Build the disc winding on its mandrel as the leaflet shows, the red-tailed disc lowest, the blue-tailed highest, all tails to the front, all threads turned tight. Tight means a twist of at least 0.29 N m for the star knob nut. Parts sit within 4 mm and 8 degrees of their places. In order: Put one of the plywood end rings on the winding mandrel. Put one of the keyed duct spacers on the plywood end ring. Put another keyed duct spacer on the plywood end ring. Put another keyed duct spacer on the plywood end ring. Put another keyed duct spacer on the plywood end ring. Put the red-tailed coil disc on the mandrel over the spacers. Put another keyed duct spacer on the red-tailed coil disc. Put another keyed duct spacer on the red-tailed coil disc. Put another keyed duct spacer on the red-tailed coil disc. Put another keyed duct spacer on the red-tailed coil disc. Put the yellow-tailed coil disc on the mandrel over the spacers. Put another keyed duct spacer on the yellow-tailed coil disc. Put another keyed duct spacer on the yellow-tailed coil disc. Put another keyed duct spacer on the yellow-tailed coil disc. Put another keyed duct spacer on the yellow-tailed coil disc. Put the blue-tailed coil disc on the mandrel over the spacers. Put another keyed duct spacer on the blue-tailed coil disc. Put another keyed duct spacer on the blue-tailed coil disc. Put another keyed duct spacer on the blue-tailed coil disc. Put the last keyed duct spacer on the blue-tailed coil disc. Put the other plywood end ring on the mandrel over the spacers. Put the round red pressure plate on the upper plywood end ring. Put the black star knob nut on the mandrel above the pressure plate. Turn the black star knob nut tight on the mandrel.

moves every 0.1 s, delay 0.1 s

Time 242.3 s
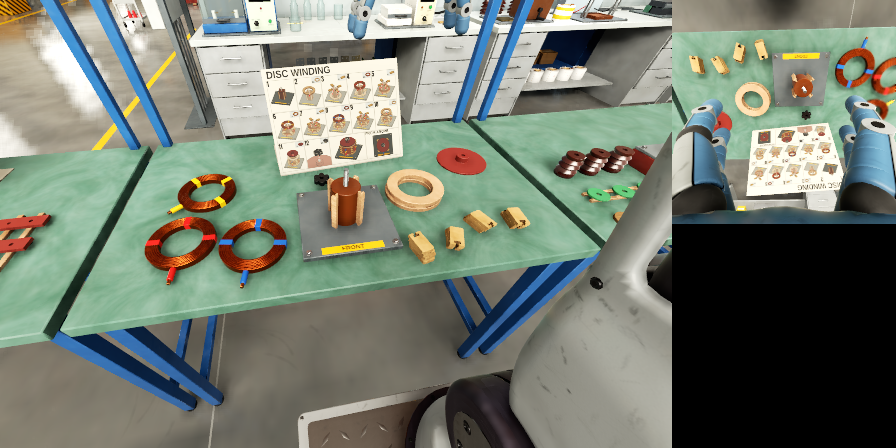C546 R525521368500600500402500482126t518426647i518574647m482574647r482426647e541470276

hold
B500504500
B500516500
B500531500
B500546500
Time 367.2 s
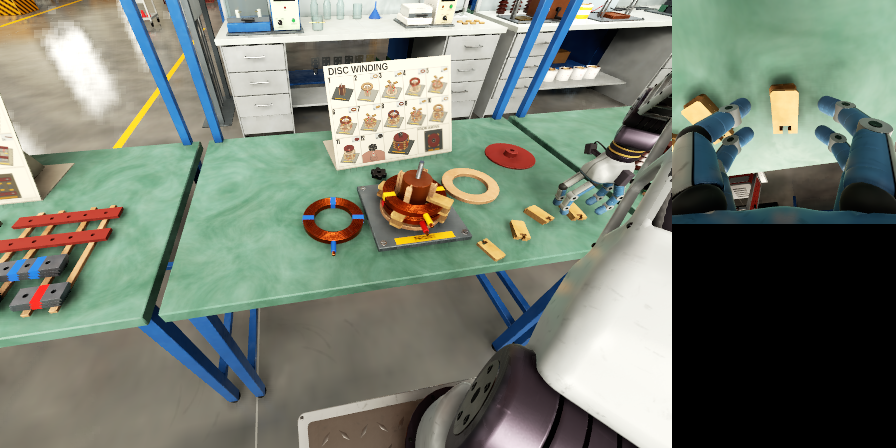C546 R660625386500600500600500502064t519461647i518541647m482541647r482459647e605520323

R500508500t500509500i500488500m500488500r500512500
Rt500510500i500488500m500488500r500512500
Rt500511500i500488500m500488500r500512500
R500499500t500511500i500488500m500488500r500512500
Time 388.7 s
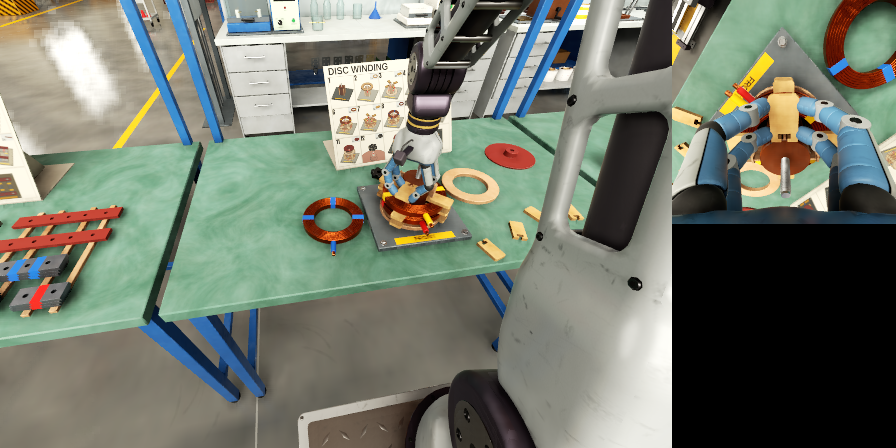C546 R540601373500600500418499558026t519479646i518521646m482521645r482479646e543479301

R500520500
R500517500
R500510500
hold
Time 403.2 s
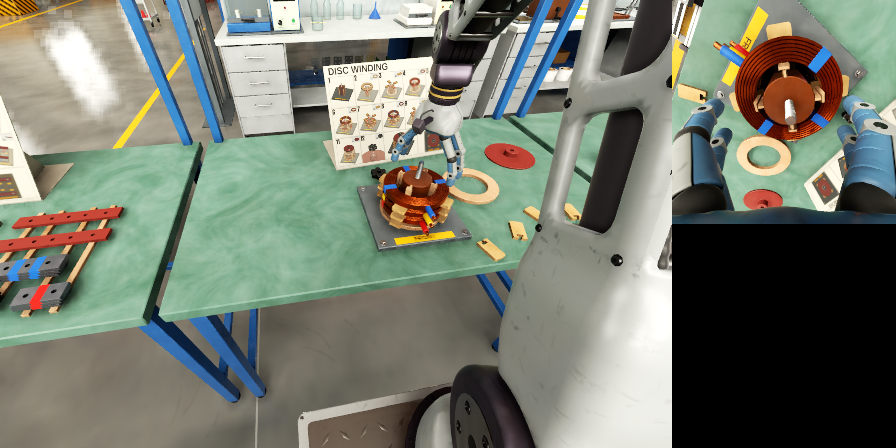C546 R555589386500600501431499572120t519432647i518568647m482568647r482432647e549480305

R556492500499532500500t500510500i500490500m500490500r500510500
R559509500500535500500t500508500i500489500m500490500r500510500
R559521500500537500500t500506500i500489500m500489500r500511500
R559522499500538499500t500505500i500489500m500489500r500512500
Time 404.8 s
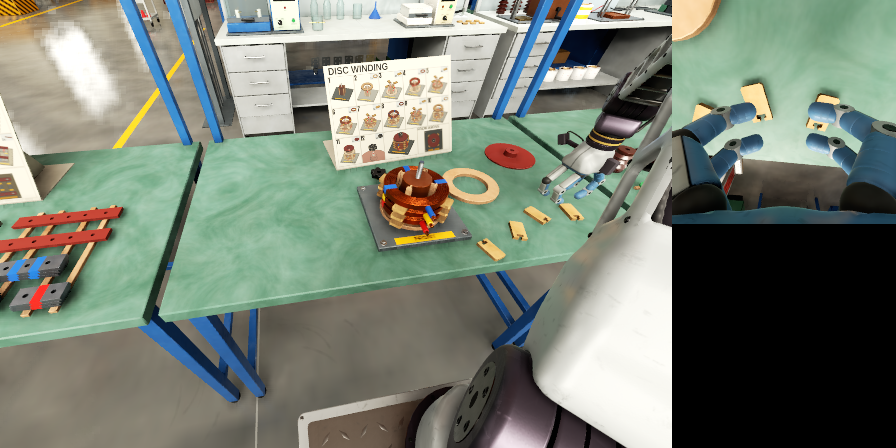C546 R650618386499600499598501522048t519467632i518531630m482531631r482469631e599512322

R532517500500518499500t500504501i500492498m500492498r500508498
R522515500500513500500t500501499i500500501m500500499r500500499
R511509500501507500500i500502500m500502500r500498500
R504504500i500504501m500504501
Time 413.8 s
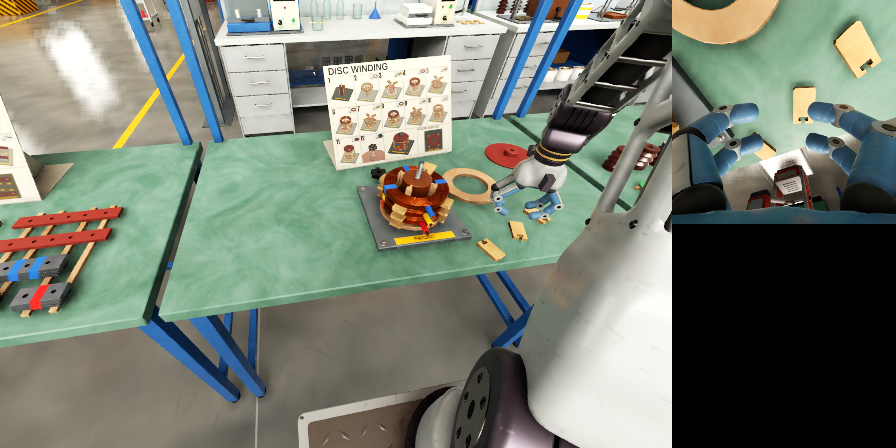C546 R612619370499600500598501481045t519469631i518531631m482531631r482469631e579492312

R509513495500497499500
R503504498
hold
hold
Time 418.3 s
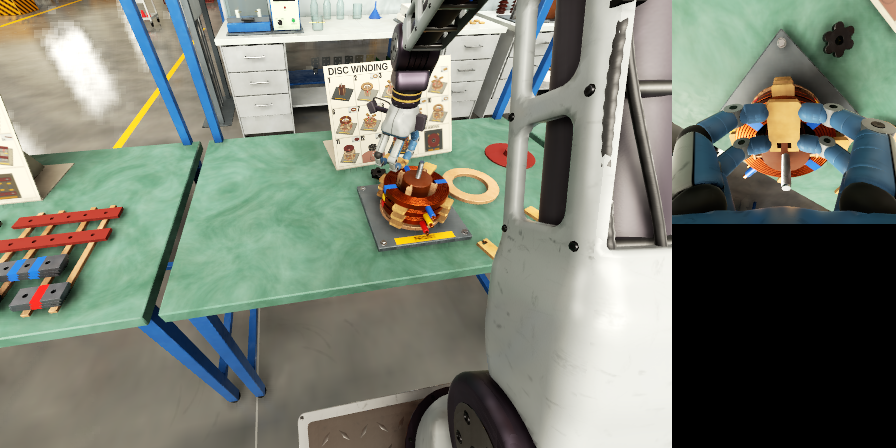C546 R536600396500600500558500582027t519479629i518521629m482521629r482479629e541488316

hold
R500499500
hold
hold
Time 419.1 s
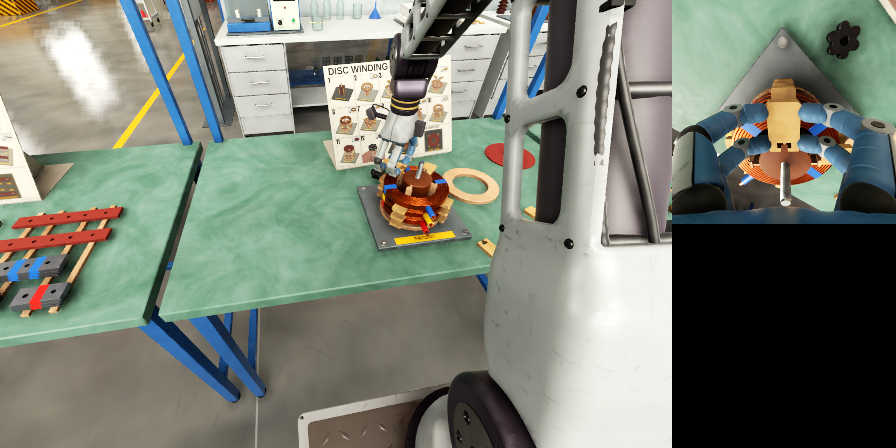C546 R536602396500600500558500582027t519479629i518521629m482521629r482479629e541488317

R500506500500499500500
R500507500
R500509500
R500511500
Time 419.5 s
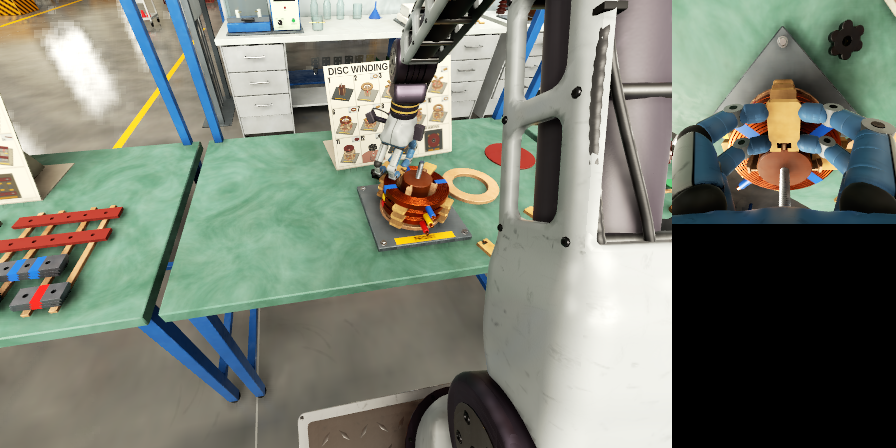C546 R536605396500600500557500582027t519479629i518521629m482521629r482479629e541489318

R500508500
hold
hold
R500501500t500505498i500491496m500491497r500509496
Rt500502499i500497499m500497499r500503499
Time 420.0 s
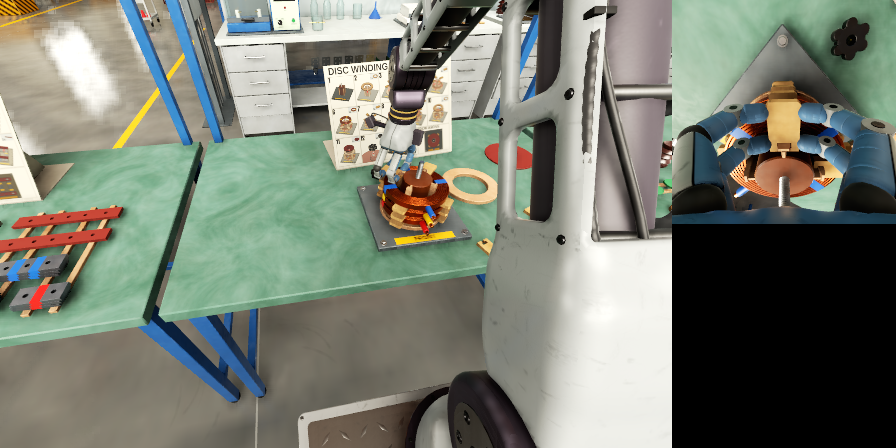C546 R536607396500600500557500582027t519479629i518521629m482521629r482479629e541490319

Rt500499500i500500501m500500501r500500501
R500499500i500501500m500501500r500499500
Rt500499500
R500498500t500499500i500501499m500501499r500499499
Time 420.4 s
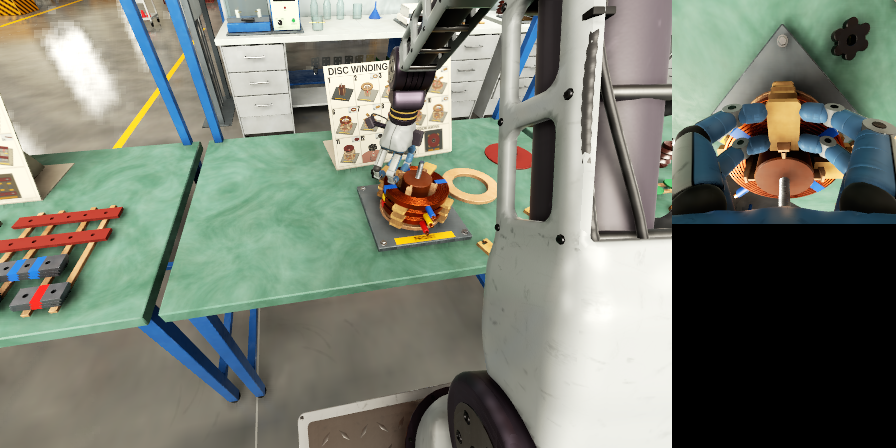C546 R536607396500600500557500582030t519477629i518523630m482523630r482477630e541490319

Rt500497500i500503499m500503499r500498499
Rt500492501i500507500m500507500r500493500
Ri500507501m500507501r500493501
hold
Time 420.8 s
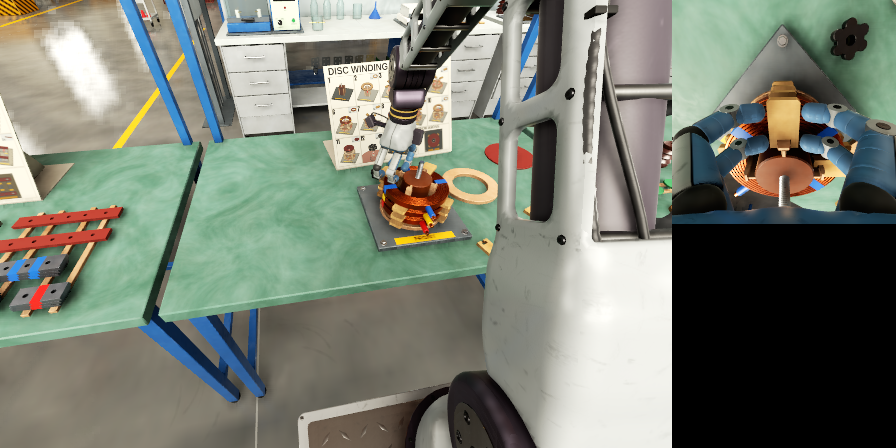C546 R536606396500600500557500582039t519472630i518527629m482527629r482473629e541490319

hold
R501485500i500501501m500501501
R503468499500501500500t499500502i500498500m500498500r500502500
R510453499501503500500t499503501i500494499m500494499r500506499
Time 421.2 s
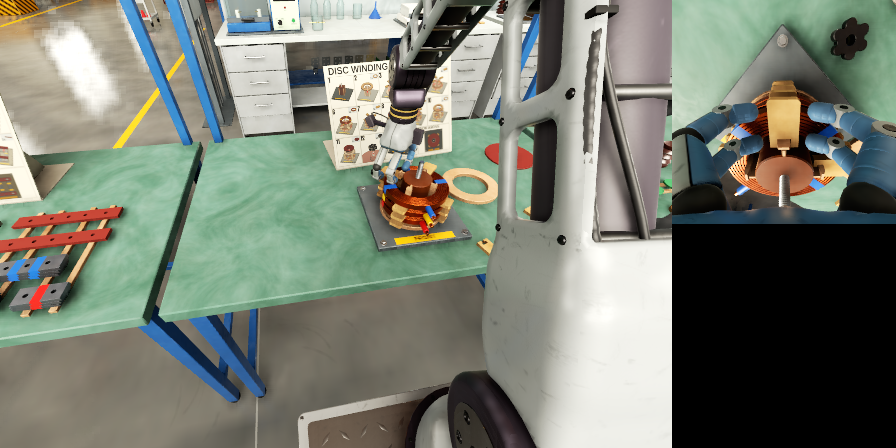C546 R537603396500600500557500582046t519468630i518531630m482531630r482469630e541488316

R519450498500505500500t500500501i500499500m500499500r500500501
R536460495500506500500t500500499i500502501m500502501
R552477493499507500500r500497501
R562493491499507500500t500500499
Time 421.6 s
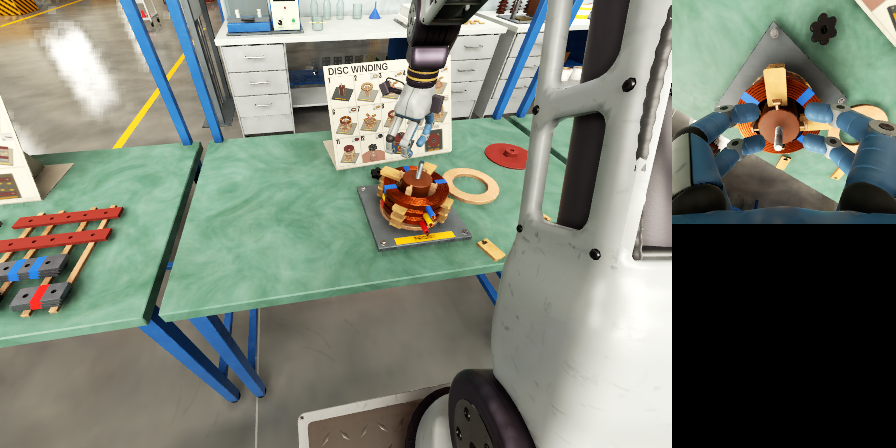C546 R547585394500600501563500578044t519469631i518529630m482529631r482470631e547483309

R563501491500507500500m500501500
R561513491500508500500
R559523492500508500500
R557530492500508499500
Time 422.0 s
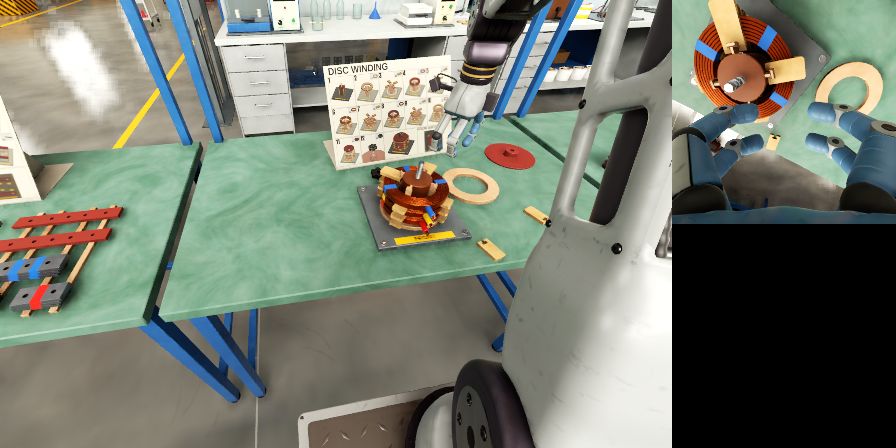C546 R573587391499600500571501571045t519469630i518531631m482530631r482470631e557484309

R556530491500508499500
R555531492500508499500
R556531492500508500500
R556532492500508500500
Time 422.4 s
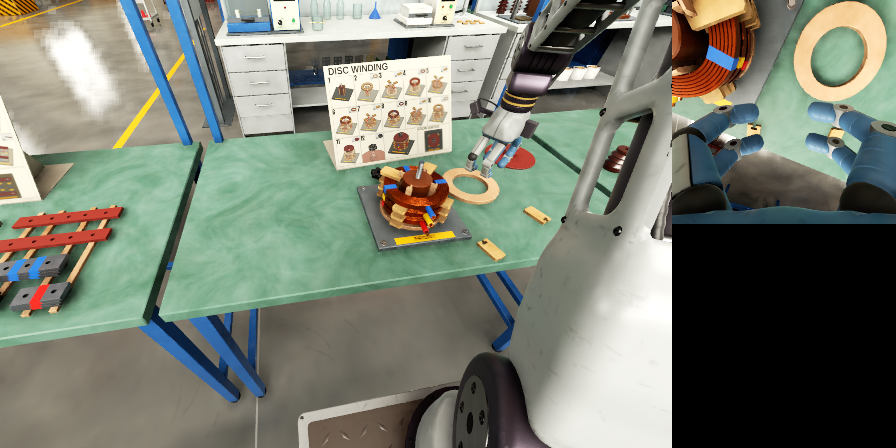C546 R596600388499600500578501562045t519469630i518531631m482530631r482470631e569489314

R556531492500507499500
R555531492500507499500
R553530492500507499500
R548527493500506500500
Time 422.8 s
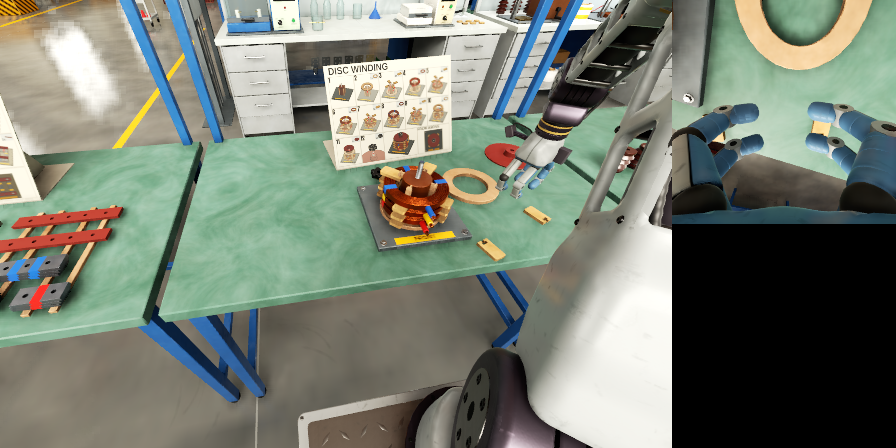C546 R619613384499600500584501553045t519469630i518531631m482530631r482470631e582498318

R541524495501505499500
R531521496
R521518497500502499500
R511511498
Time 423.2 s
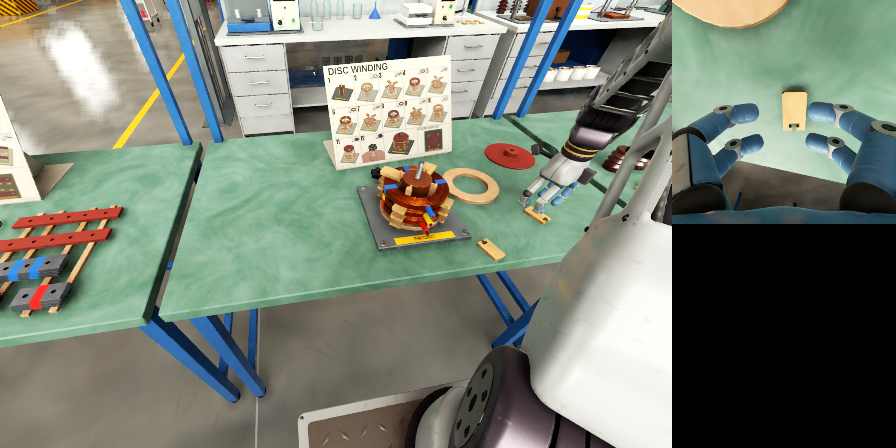C546 R634622382499600500587500548045t519469630i518531631m482530631r482470631e591505320

R503504499500501500500
hold
hold
R499509502500499499500
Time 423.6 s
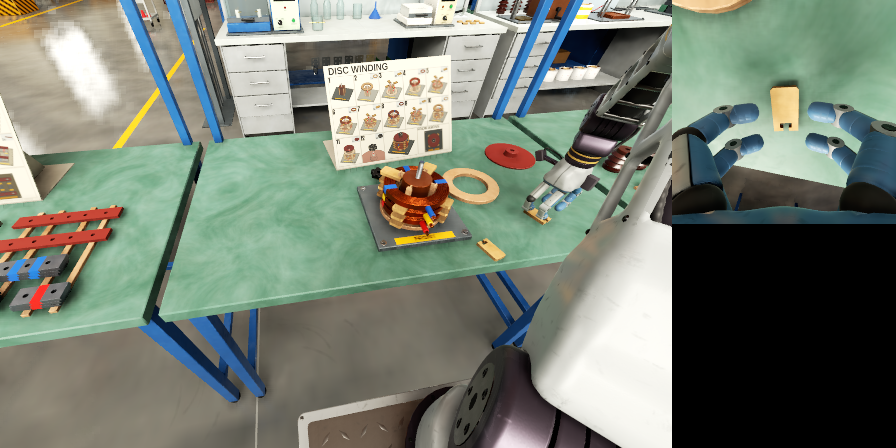C546 R636624382499600500588501547045t519469630i518531631m482530631r482470631e592506321

R499517504500498499500
R498520504
R499515502
R500509501
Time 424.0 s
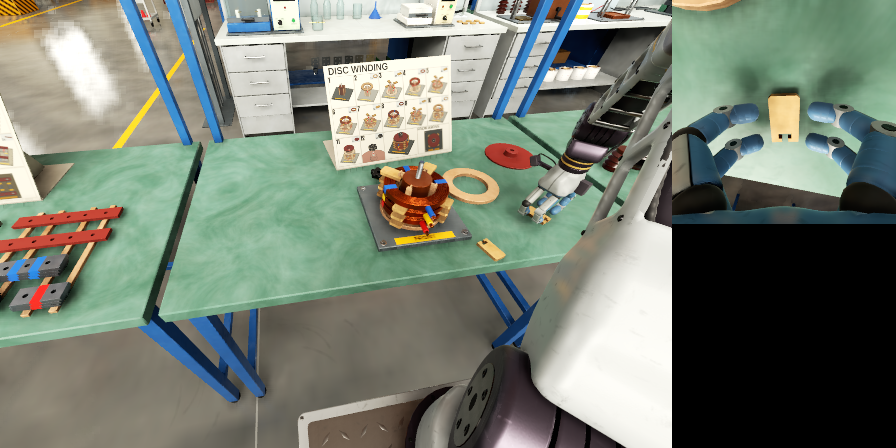C546 R635630383500600500587500549045t519469630i518531631m482530631r482470631e593509323

R500503500
hold
hold
Rt500505500i500496500m500496500r500503500
Rt500508500i500493500m500493500r500507500
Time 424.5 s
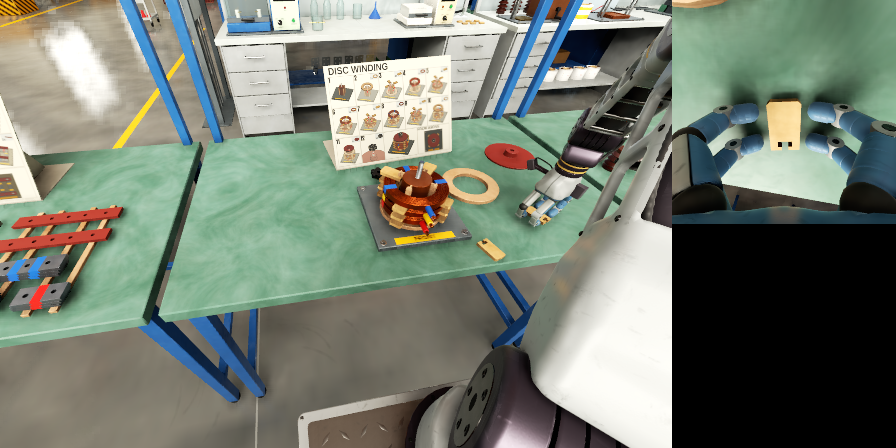C546 R635632383500600500587500549044t519470630i518530631m482530631r482470631e593510324

Rt500511500i500490500m500490500r500510500
Rt500499500i500499500m500499500r500501500
Rt500502498i500494497m500494497r500506497
Rt500505496i500489494m500489494r500510494
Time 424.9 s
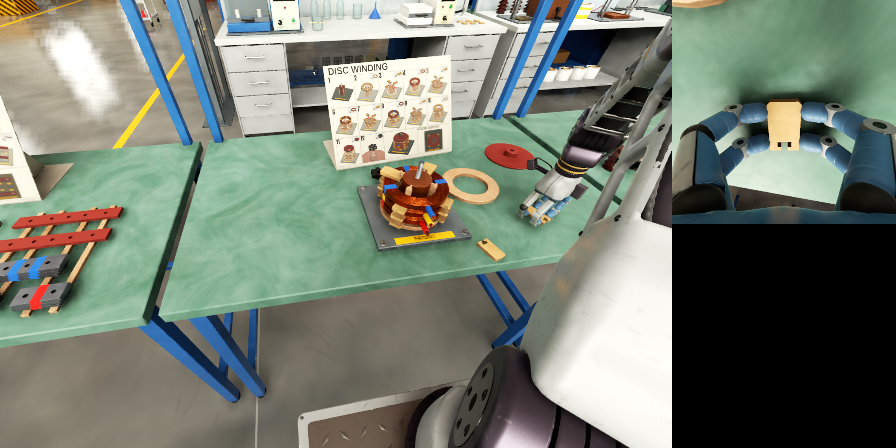C546 R635632383500600500587500549032t519475630i518524630m482524630r482476630e593510324

Rt500511495i500484492m500484492r500516492
Rt500509497i500487494m500486494r500514494
Ri500488495
hold
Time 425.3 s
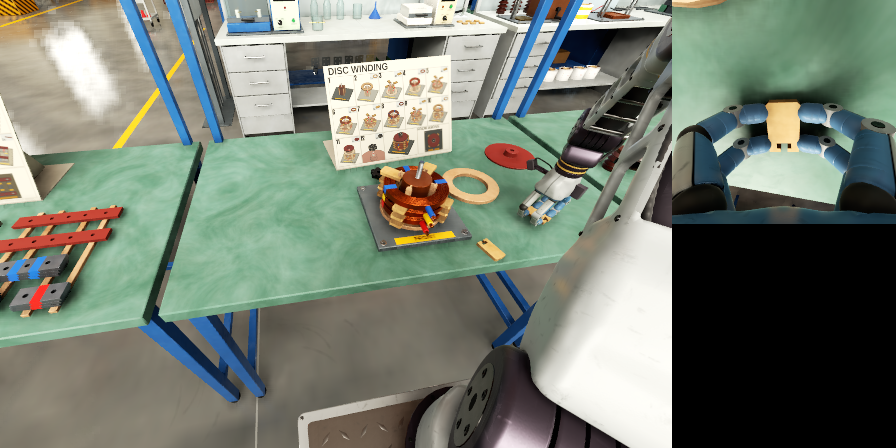C546 R635632383500600500587500549027t519478629i518521629m482521629r482478629e593510324

Ri500487495
hold
hold
R494490499500498500500
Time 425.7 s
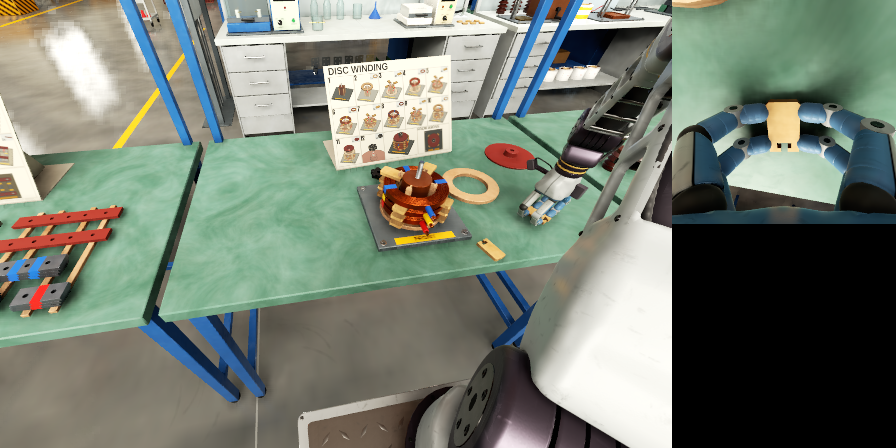C546 R635632383500600500587500549027t519478630i518521629m482521629r482479629e593510324

R486480498500495500500
R470471497500487500500
R456469496500479500500
R446466494500472500500
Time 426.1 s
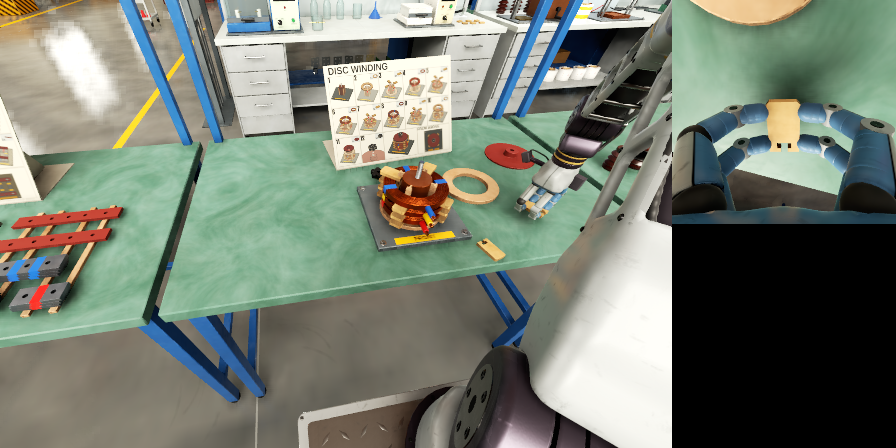C546 R624622382500600501578499563027t519478630i518521629m482521629r482479629e585500320

R443465494499468501500
R441465494499465501500
R441465494499463501500
R441465493500462501500
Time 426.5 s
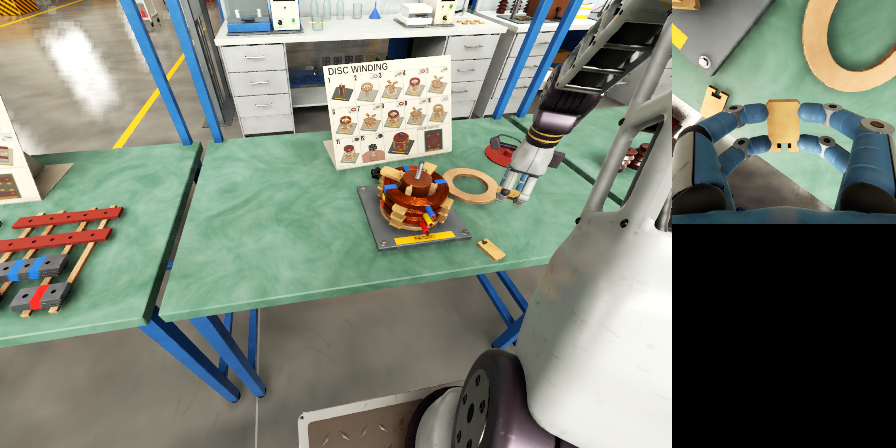C546 R600607379500600500539500592027t519478630i518521629m482521629r482479629e570488311

R441466494500462501500
R441465494500462501500
R441466494499462500500
R440469493499462500500
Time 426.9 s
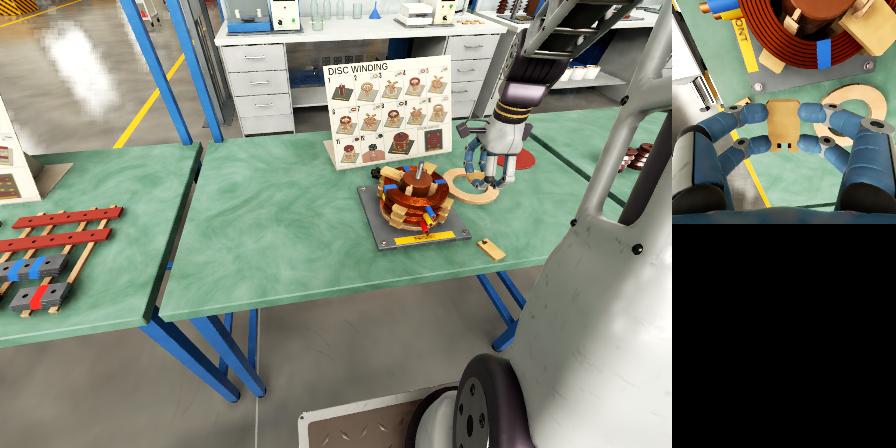C546 R576593377500600501486499599027t519478630i518521629m482521629r482479629e556479300

R437474494499463501500
R436484494500464501500
R437497493500466501500
R450517495499471501500
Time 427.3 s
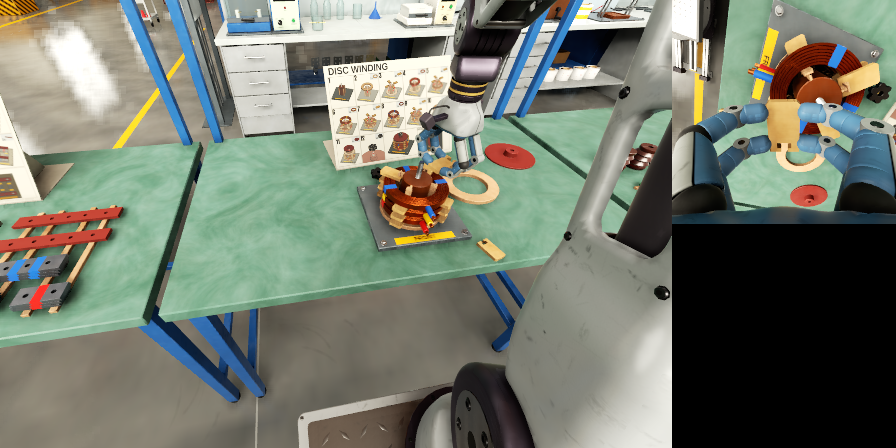C546 R550587374500600500439500579027t519478630i518521629m482521629r482479629e546475293

R466532496499476501500
R482536498500482501500
R491529498500487501500
R497517500
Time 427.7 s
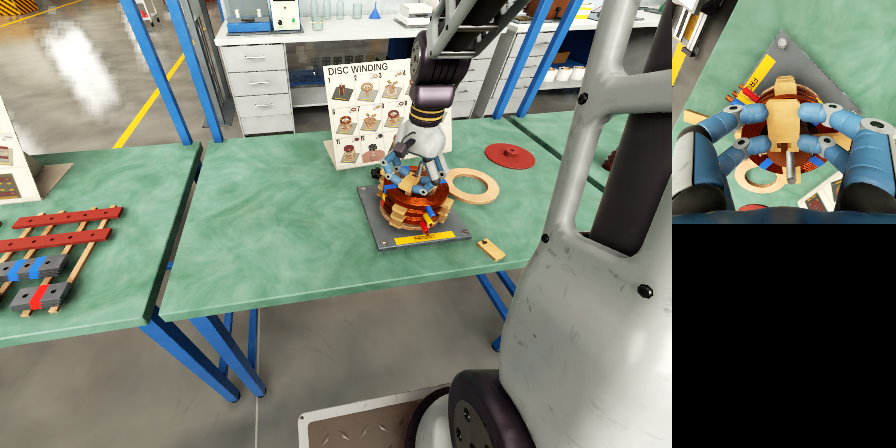C546 R540599372500600500419500559027t519478630i518521629m482521629r482478629e543478299

R499507500500498500500
Rt500508495i500487494m500487495r500513495
hold
hold
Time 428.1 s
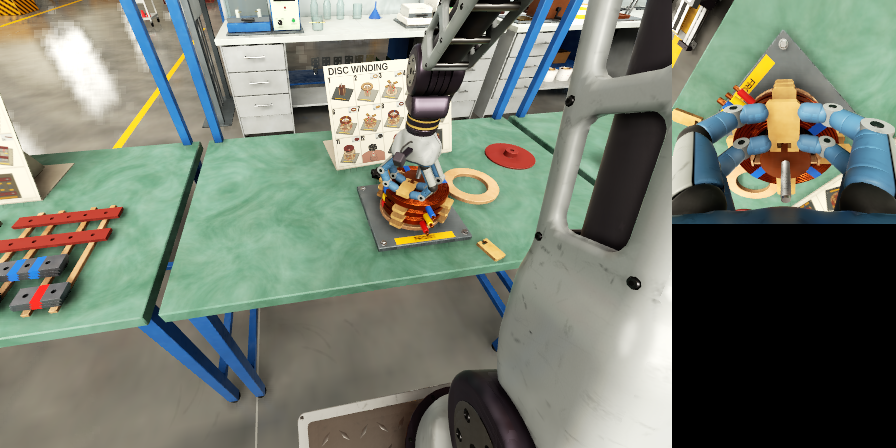C546 R540601372500600500418500557027t519478629i518521629m482521629r482478629e543478300

R500502501
R500504502
R500505501
R500505500
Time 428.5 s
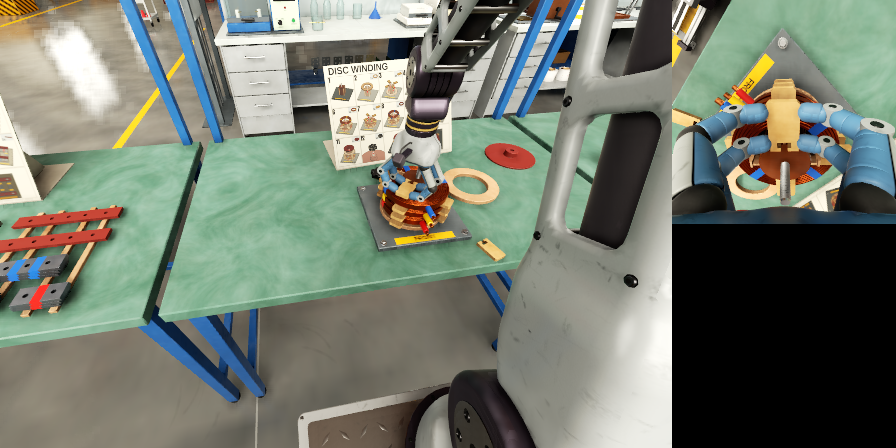C546 R540602373500600500418500557027t519478629i518521629m482521629r482478629e543479301

R500506500
R500508500
R500510500
R500512500
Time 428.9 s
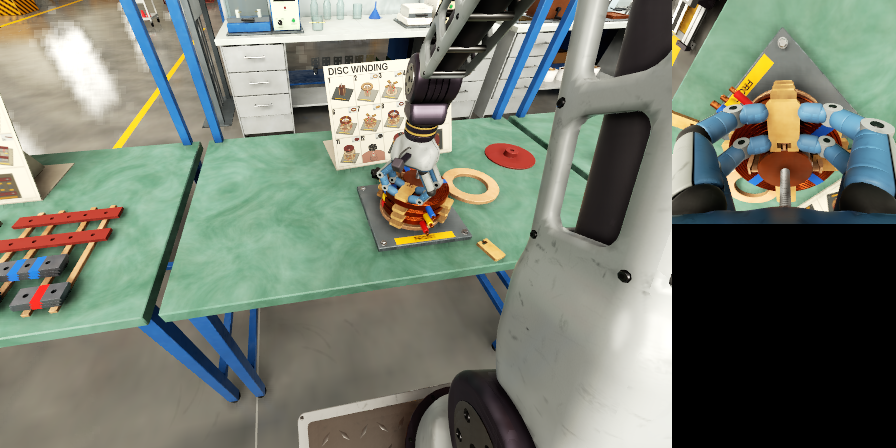C546 R540605373500600500418500558027t519478629i518521629m482521629r482478629e543480303

R500508500
R500503500
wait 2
Rt500504498i500493497m500493497r500507498
R500501500t500501500i500499500m500499500r500501500
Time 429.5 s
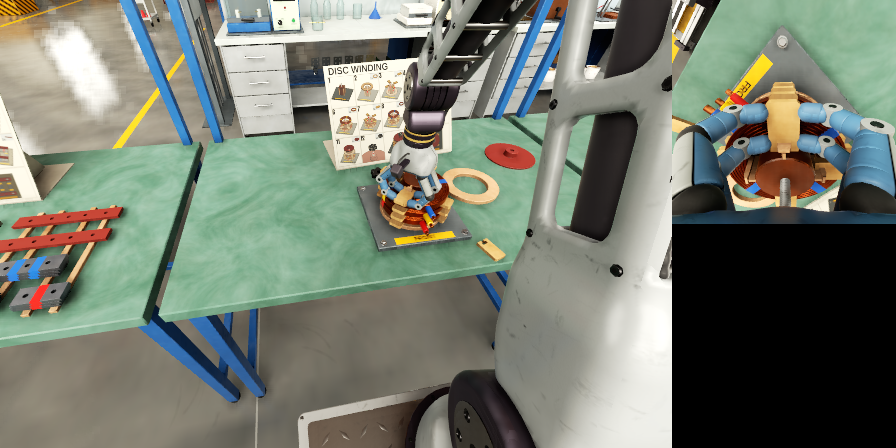C546 R540607373500600500418500558027t519478629i518521629m482521629r482478629e543480304

Rt500499500i500501500m500501500r500499500
R500500500
R500499500t500499500i500501500m500501500
R500499500t500499500r500499500
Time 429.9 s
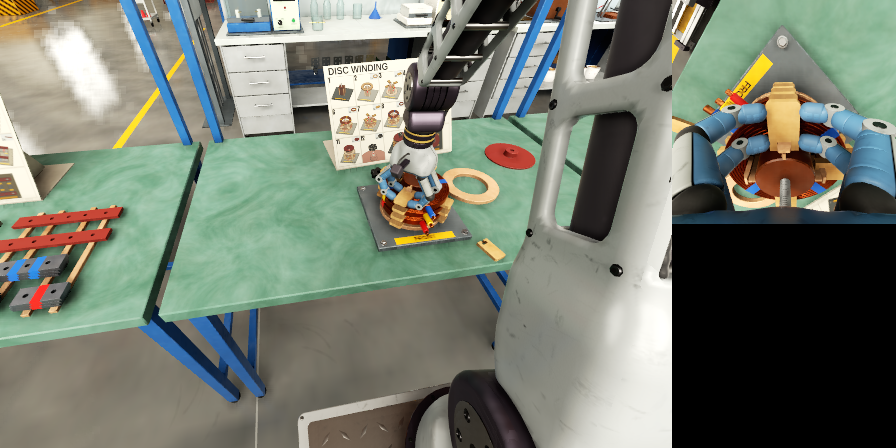C546 R540607373500600500418500558030t519476629i518523630m482523630r482477630e543480305

R500499500t500494501i500505500m500505500r500495500
Rt500492500i500509500m500509500r500491500
Rt500494501i500507501m500507501r500493501
Rr500496501
R499498499t500499501r500500501
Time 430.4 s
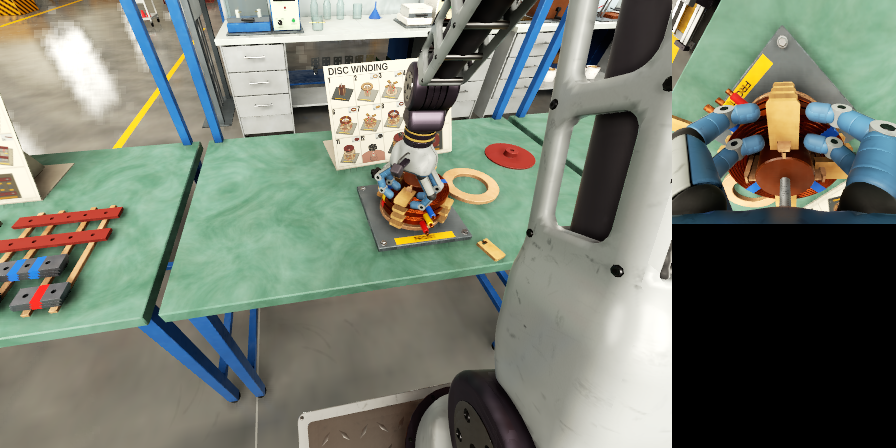C546 R540607373500600500418500558045t519469630i518530630m482530630r482469630e543480304

R496486494t500499502i500498500m500498500r500502500
R495475487t500502500i500494498m500494498r500506498
R507477478500496500500t500499500i500499500m500499500r500501500
R525488472500490500500t500501499i500502500m500502500r500499500
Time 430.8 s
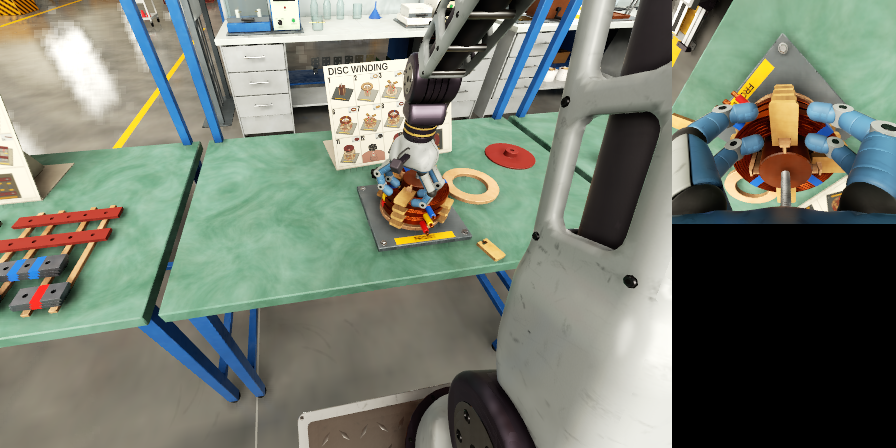C546 R539600369500600500418500557042t519469631i518528630m482528630r482472630e543476296

R545501476500480500500r500497501
R558509483500472500500
R564516488500466500500
R564517488500464500500
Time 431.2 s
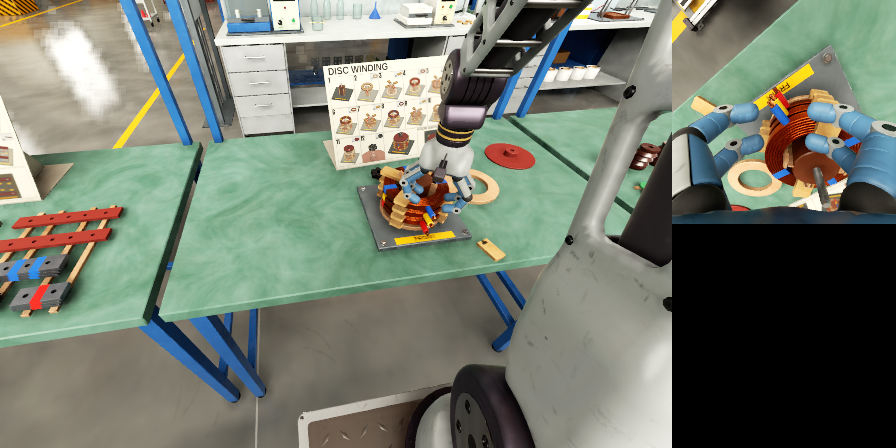C546 R558601360499600500404499530045t519469631i518530630m482530630r482470630e551475292

R559527489500463499500
R553535490500464499500
R545538492500468499500
R538534493500474499500
